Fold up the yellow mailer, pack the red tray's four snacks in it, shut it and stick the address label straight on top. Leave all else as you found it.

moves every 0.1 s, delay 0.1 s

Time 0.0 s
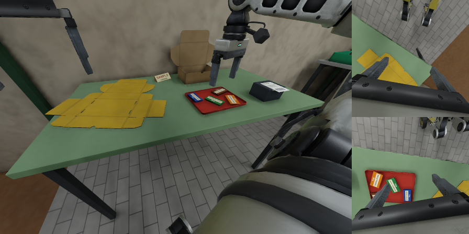C539 R543543354500600500421500439110e594501304 L444521300500600500421500439110e420480233 E462539

hold
R500498500 L500498500
R500493500e500493500 L500493500e500493500
R500486500e500485500 L500486500e500485500
R500479500e500480500 L500480500e500480500
R500475500e499477500 L500475500e501479500
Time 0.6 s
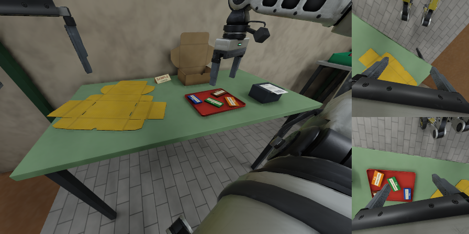C539 R543543354500600500421500439110e594502304 L444521300500600500421500439110e420481233 E462539

R500476500e499477499 L500475500e501479500
R500479500e500479500 L500479500e501480500
R500481500e500481500 L501481500e500480500
R500481500e500481500 L500481500e500480500
R500481500e500481500 L500481500e500481500
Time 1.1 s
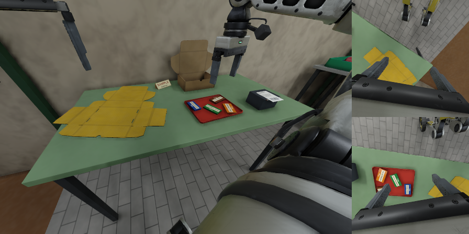C539 R543542354500600500421500439110e594500304 L444519300500600500421500439110e421479233 E462539

R500481500e500481500 L500481500e500481500
R500480500e500481500 L500481500e500481500
R500481500e500481500 L500481500e500481500
R500482500e500481500 L500481500e499481500
R500482500e501481500 L500482500e499480500
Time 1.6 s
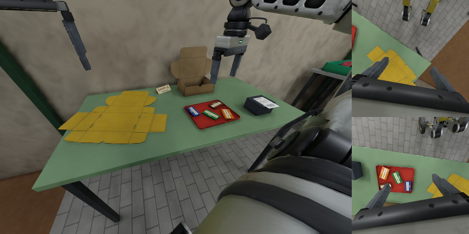C539 R543542354500600500421500439110e594501304 L444519300500600500421500439110e421480233 E462539

R500485500e502483501 L500486500e498480499
R500492500e501489501 L500492500e498487499
hold
hold
hold
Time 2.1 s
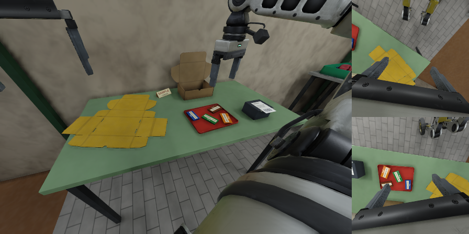C539 R543544354500600500421500439110e594501304 L444521300500600500421500439110e420480233 E462539

hold
hold
B504500500
B516500500
B532500500
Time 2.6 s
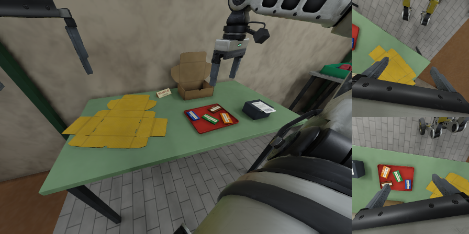C539 R543543354500600500421500439110e594501304 L444521300500600500421500439110e420480233 E462539

B545500500
B549500500
B546500500
B535500500
B519500500
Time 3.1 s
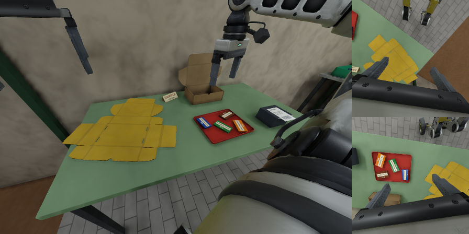C539 R543544353500600500421500439110e595501303 L445521300500600500421500439110e421480232 E462539

B507500497
B505500487
B512500472
R500501501 B521499458
L500501502 B529498447
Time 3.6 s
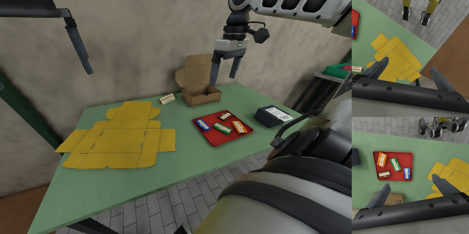C539 R543543354500600500421500439110e593501305 L445521300500600500421500439110e421480231 E462539

B533498438
L501500501 B536498431
R501500500 B538498428
B538498429
B535498432
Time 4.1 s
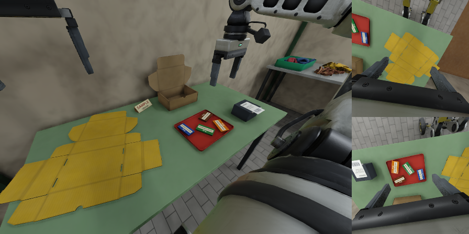C539 R544543353500600500421500439110e594502304 L445521300500600500421500439110e422480229 E462539

B532498438
B528498446
B522499458
R499500500 B514499471
B507500485
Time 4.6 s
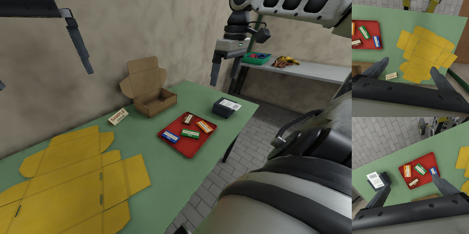C539 R544544353500600500421500439110e594502304 L445521300500600500421500439110e421480231 E462539

R499499499 L499499498
hold
hold
hold
hold
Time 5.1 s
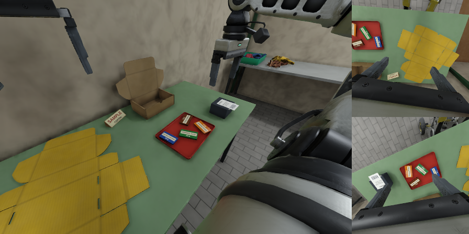C539 R543543353500600500421500439110e594501304 L444521299500600500421500439110e420480233 E462539

hold
E503500
E522502
E551505
E579509
E590510
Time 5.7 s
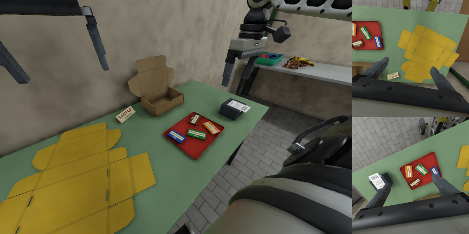C540 R559543347500600500414500449110e603501291 L454521306500600500414500449110e422479243 E469539

E579509
E551505
hold
hold
hold
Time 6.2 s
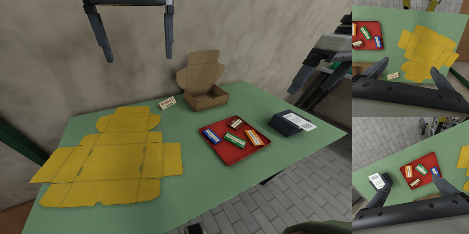C542 R594542322500600500402500480110e618500255 L482520316500600500402500480110e431479267 E488541

hold
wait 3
L501500500500500499500
L505501500500499497500
L509503501500498495500
L513503501499497493500
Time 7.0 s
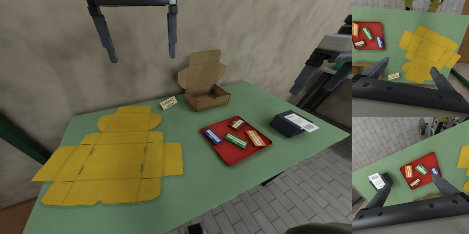C542 R594542321500600500402500480110e618500254 L484520317503600500402503479110e431479268 E488541

L517503501499496490500
L521504501499494488500e497502502
L526503501498493485500e498502502
L530500502497492483500e497505504
L533499502496490481500e495507506
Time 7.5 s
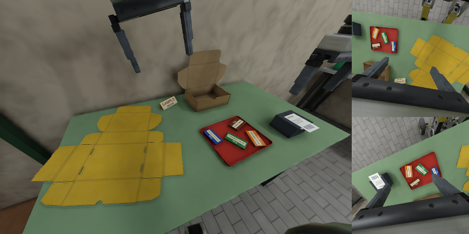C542 R594542321500600500402500480110e618500254 L495522317526597498408524469110e429481269 E488541

L535496502494488479500e494508506
L537491502492486476500e493508506
L537486503490484475500e493509506
L536482505487483474500e492510506
L534478508485481472500e492511507
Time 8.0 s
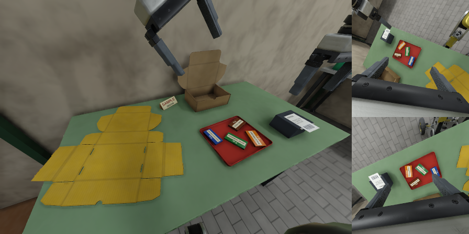C542 R594542321500600500402500480110e618500254 L515517318564577497437551442110e427485272 E488541

L531473512482479471500e491512506
L526470516478478470500e491513507
L519468521476477470500e491513507
L511468527473476470500e491514507
L504470532470476469500e491515507
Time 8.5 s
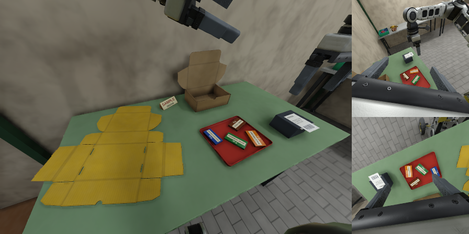C542 R594542321500600500402500480110e618500254 L529502327594532509496537407110e422491276 E488541

L495474537468475469500
L486481542466475469500
L478490545464475469500
L471500546462474470500
L467509544461474470500
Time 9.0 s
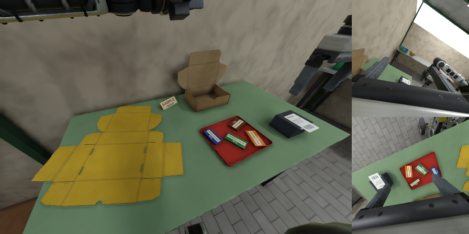C542 R594543321500600500402500480110e618500254 L523492349588495548542462418110e418500280 E488541

L464517540461474470500
L461526536461474471500
L460533529462473472500e496510502
L460540521463473473500e497509502
L457543515465472473500e496510502
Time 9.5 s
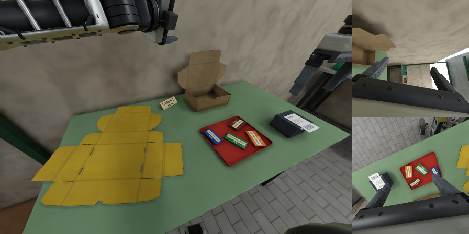C542 R594542321500600500402500480110e618500254 L502505369552507585526404493110e414507282 E488541

L451542510468470471500e493512501
L442534508473467469500
L432526508477465467500
L412533506478460467500
L392553498474459472500
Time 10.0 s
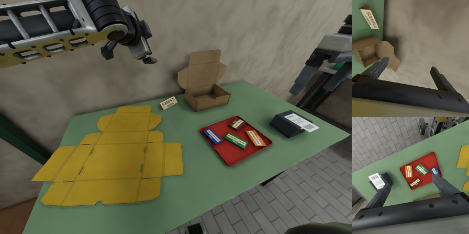C542 R594542321500600500402500480110e618500254 L470524374510539591456419539110e409515282 E488541

L389569486471465479500e465531481
L399572473471471484500e467531478
L413568463472474486500e471528476
L426560456473477487500e475523476
L438553451475480487500e479519477
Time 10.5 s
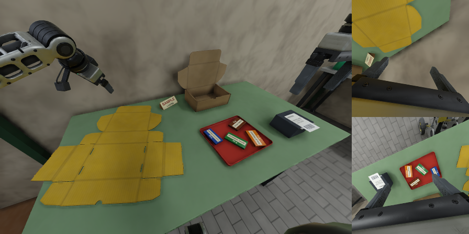C542 R594542321500600500402500480110e618500254 L416560361484582555411464528110e391530271 E488541

L448545450478482489500e481515476
L457537452480484490500e484513476
L466528456483487491500e487510479
L472523460485489492500e490510482
L478518464487490493500
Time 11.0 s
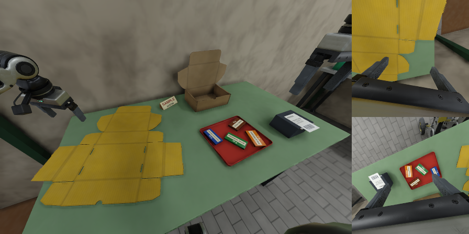C542 R594542321500600500402500480110e618500254 L391581335492598516401491508110e381538258 E488541

L483513471490492494500
L488509478493494496500
L492506485495496497500
L496503491
L499501497499500500500
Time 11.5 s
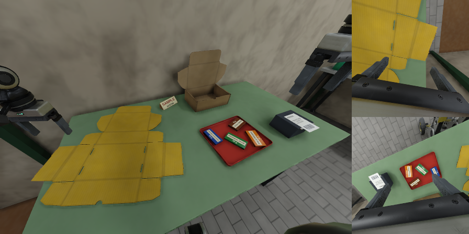C542 R594542321500600500402500480110e618500254 L383587323500600501400500496110e377541251 E488541

hold
hold
hold
R501502500500501501500
R502506500500503502500
R504510500499506503500
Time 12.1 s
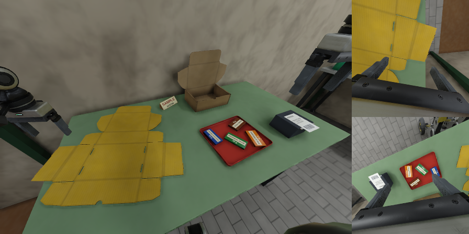C542 R595543321499600500402499481110e619501254 L383587322500600500400500497110e377541251 E488541

R504514500499508504500
R504518500499509506500e509521500
R502523500498510507500e511529501
R500527501497512508500e509530505
R496531503496513508500e508534506
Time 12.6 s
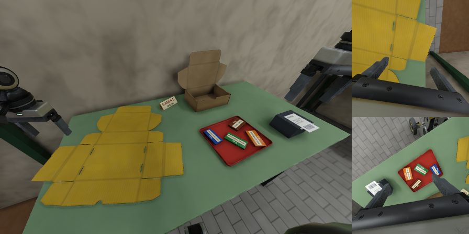C542 R596551321490599499401490496110e623510254 L383587322500600500400500497110e377541251 E488541

R491534504495512509500e506537509
R486537505494511509500e504539510
R479538507493510509500e500542514
R470538508493509509500e497542518
R462537509492507508500e491541524
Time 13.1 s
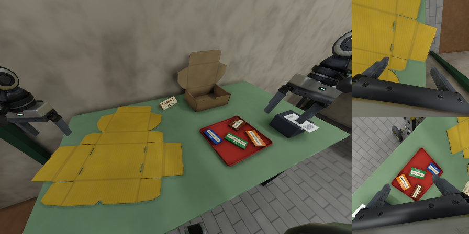C542 R590570324472596493406474520110e625531260 L383587322500600500400500497110e377541251 E488541

R454533511493504506500e486539528
R447529512493501505500e480536533
R441526511494499504500e475532535
R436520510495497502500e470526538
R433515507496495499500e466520539
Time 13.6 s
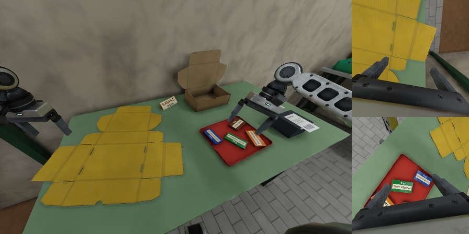C542 R563588330461590482411467530110e616552276 L383587322500600500400500497110e377541251 E488541

R432509505498494497500e462514539
R433504502500493496500e459508537
R435501499502492495500e459501534
R439498497504492494500e458495532
R444496495505493493500e457492528
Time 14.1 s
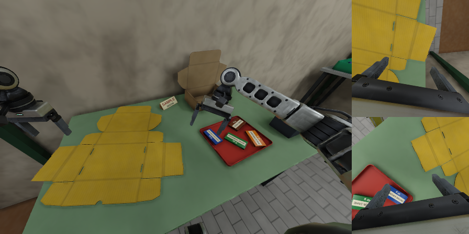C542 R526593332469592474406474520110e594558298 L383587322500600500400500497110e377541251 E488541

R449495493507494492500e459488524
R454494493508494492500e459485521
R460494493509494492500e462484517
R466494493509495492500e466483513
R472494493509496493500e471485509
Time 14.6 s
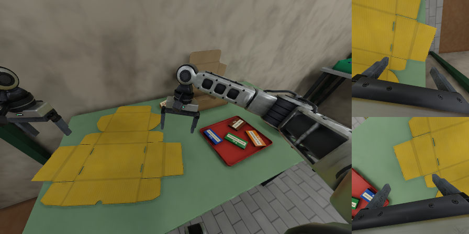C542 R499590329487598484401488505110e571551311 L383587322500600500400500497110e377541251 E488541

R477495494508496495500e476487506
R482496496507497496500e478486505
R486497497506498496500e483489503
R490497498504499497500e487492502
R495498498502499499500
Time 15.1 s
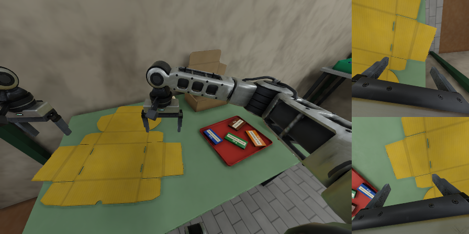C542 R487588326499600498400499497110e558544315 L383587322500600500400500497110e377541251 E488541

R498500499
hold
R500500500500500500500
hold
R500501501500500500460 L500501501500500500460
R502513511500500500460 L497513510500500500460
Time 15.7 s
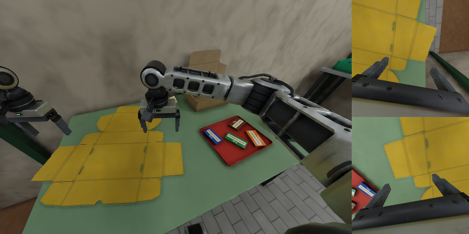C542 R486587326500600500400500497110e556542315 L383587322500600500400500497110e377541251 E488541

R504528524500500500460 L494529523500500500460
R505539533500500500460 L492539532499500500460
R506542535500500500460 L491541535500500500460
R506536530500500500467 L492536530500500500460
R504527524 L494528523
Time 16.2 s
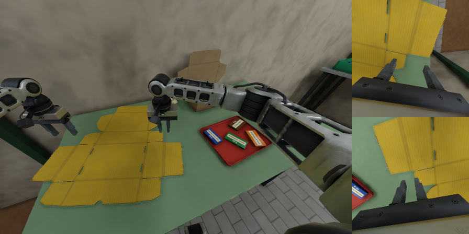C542 R488602339500600500400500497022e555549314 L380602335500600499400500497070e386547263 E488541

R502515514501500500500 L496516514501500501460
hold
R500500500
hold
hold
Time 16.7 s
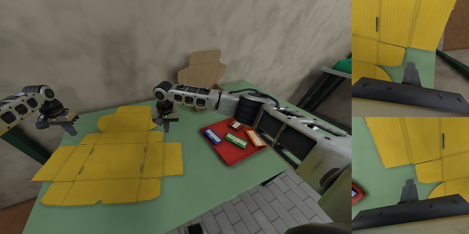C542 R489610345500600500400500497000e553552313 L378610341500600500400500497000e393549271 E488541

hold
R499513500 L502513501
R498525500 L504526501
R497525500e494509497 L505525501
R495516499e492504499 L505516500
R493508499 L506508500
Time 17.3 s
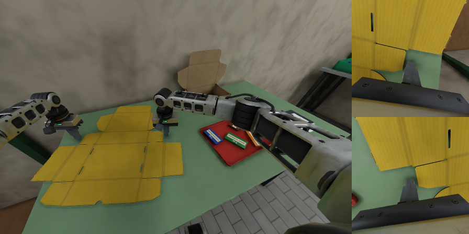C542 R488618345500600500400500497000e552555312 L380618342500600500400500497000e396552272 E488541

R491502499 L508501500
R492494500 L508495501
R495486499 L505487500
R491476499 L509477501
R489473499500500501500 L512473502
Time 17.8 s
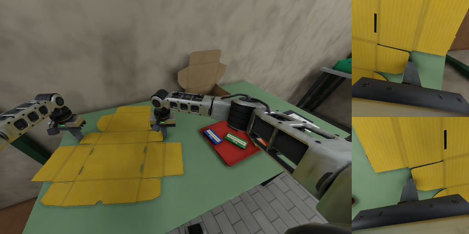C542 R486617345501600500400501497000e549554312 L382617341499600500400499496000e394552271 E488541

R496483499 L508479502
R507497500 L506490501
R514509501 L521499501e499500500
R514516501 L541506502e502504502
R508519500 L550516502e506509503
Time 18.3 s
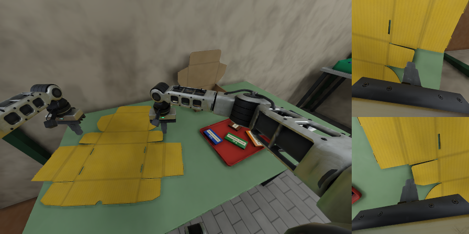C542 R487612345500600500400500497000e551553313 L388609342500600500400500497000e393550270 E488541

R500517500 L546523502
R492509500 L529524501
R487499500 L513518501500500499500
R483485499500500504500 L504512500
R479474499500500508500 L502509500
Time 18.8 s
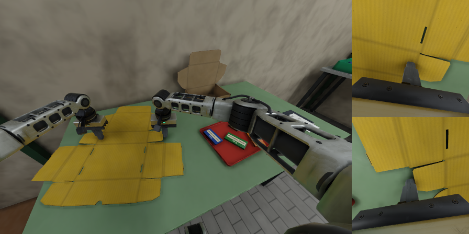C542 R486618345500600500400500497000e549556312 L407619343500600500400500496000e396555272 E488541

R468472499499500510500e492489502 L502510500
R459476498499500510500e482490501
R450489498500500509500e471496497
R451501499500500506500e463500493
R456510499500500504500e459502490
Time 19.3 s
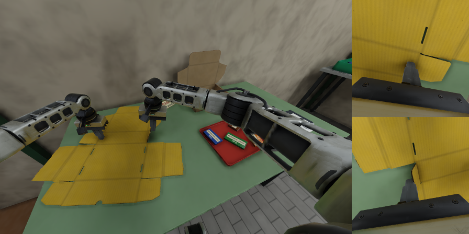C542 R470606345486599499401486497000e542551313 L407619343500600500400500497000e397555272 E488541

R462521500 L500508500
R474526500 L498498500
R485524500 L494487500
R494518500 L476476499
R498512500 L459474498
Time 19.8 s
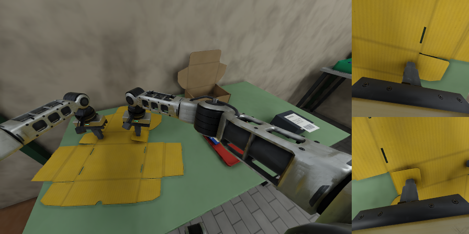C542 R453616344483599499401483497000e523554306 L406617342500600500400500497000e396554271 E488541

R500508500 L449486498
L448499499
L457512499
L470519499
L486521500
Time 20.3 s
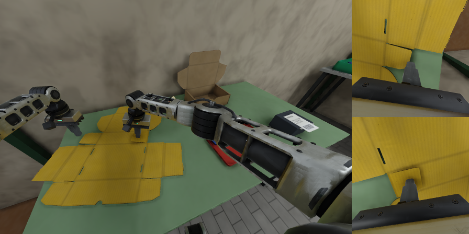C542 R452618344483599500402483497000e521555305 L382612342501600500400501497000e394551271 E488541

L498518501
L508510502
L515500502
L519486502500500496500
L520475501500500492500e492491496
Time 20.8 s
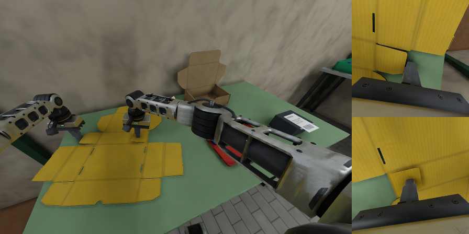C542 R452618344483599500402483497000e521555305 L382618342500600500400500497000e395553272 E488541

L531473502500500490500e493491497
L540479502500500490500e495495497
L550491503500501491500e499502499
L548500503500500494500e502506501
L543510502500500496500
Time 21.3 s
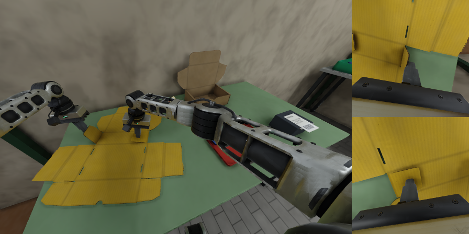C542 R452618344483599500402483497000e521555305 L398606342514599501401514497000e392550270 E488541

L537522502
L525526502
L514523502
L506514501
hold
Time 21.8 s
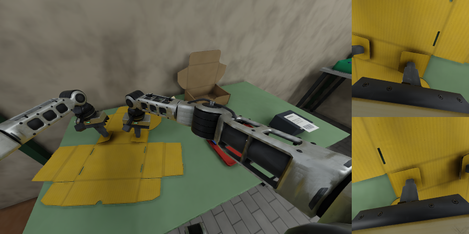C542 R452618344483599500402483497000e521555305 L415616343517598501402517497000e396556271 E488541

hold
hold
hold
hold
L498502501
hold
